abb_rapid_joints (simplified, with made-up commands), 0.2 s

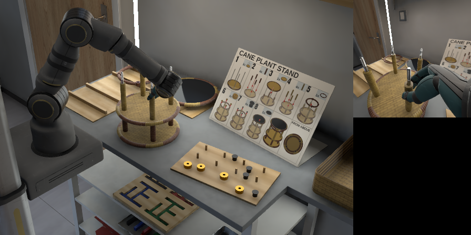R joints 51 19 8 115 55 68 -70, 400 -100 203, -14 66 -74, 98 18 -2, 16, tips 12 23 105, 18 51 106, 4 52 105. Torso joints 584. Base. Camera -574 -1120 1005, 62 58 -53, 68 -73 1
MoveAbsJ [51.0,18.6,8.0,114.5,55.3,68.3,-70.5], v10, fine, tool0;
g_MoveTo 15.9;
Set_thumb [12.3,22.8,105.0];
Set_index [17.9,50.5,106.0];
Set_middle [3.7,52.1,105.3];
Set_torso [583.8];
Set_base [0.0,0.0,0.0];

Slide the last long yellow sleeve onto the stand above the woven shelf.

MoveAbsJ [51.0,15.3,7.9,113.5,54.4,71.1,-66.9], v80, fine, tool0;
g_MoveTo 18.0;
Set_thumb [12.5,22.1,104.8];
Set_index [17.9,51.3,105.8];
Set_middle [3.7,54.2,105.3];
Set_base [0.1,0.2,0.0];
